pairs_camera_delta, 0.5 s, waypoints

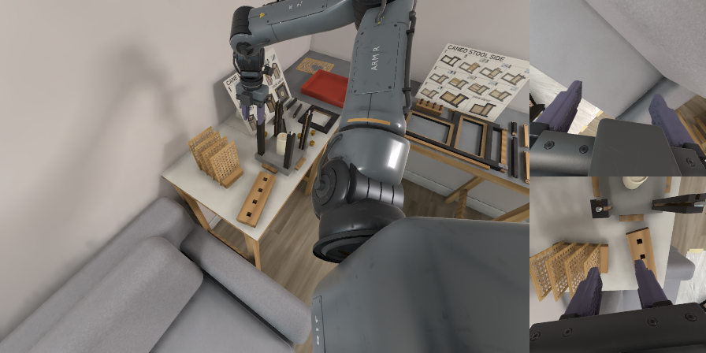R -40 -208 742, 0 58 81, 90 36 -26, 46. L -480 469 425, 0 58 82, 7 -81 58, 94. Base. Head -86 55. Camera 795, 0 -58 -82

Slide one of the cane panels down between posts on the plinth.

R: position x=-36 y=+21 z=+19 rotation rx=-0.7 ry=+3.4 rz=+2.8 grip=-18 | L: position x=+0 y=+0 z=+0 | base forward=+0 left=+0 turn_left=+0.0 | head pan=+0.1 tilt=+0.0
